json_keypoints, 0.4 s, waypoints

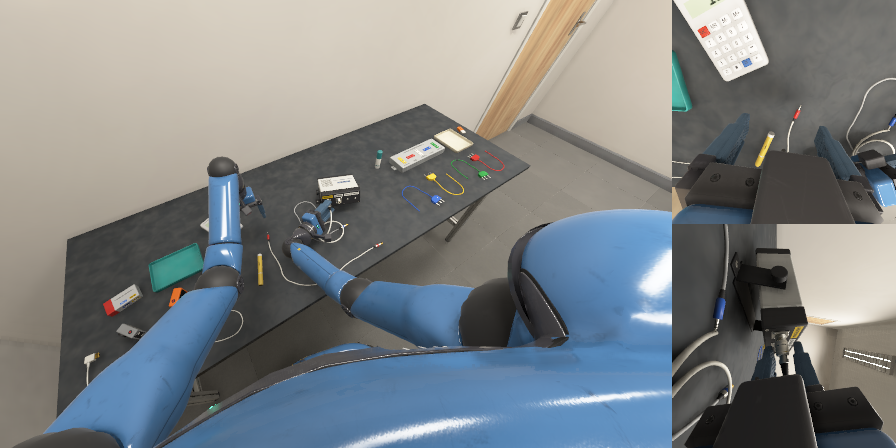R 651 -164 83, 64 -77 -1, 27 21 94, 28. L 652 134 124, 0 0 -100, 14 -99 0, 94. Camera 98 -21 771, 55 -17 -82, -30 -95 0
{"right": {"points": [573.9, -71.7, 85.1, 644.1, -168.9, 61.0, 657.1, -159.0, 105.8]}, "left": {"points": [652.1, 133.6, 243.6, 659.8, 77.3, 123.5, 644.0, 190.2, 123.7]}}

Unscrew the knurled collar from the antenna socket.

{"right": {"points": [584.2, -73.2, 118.2, 645.9, -161.1, 59.5, 657.0, -170.7, 105.0]}, "left": {"points": [653.2, 133.2, 243.3, 660.8, 76.9, 123.2, 645.0, 189.8, 123.4]}}
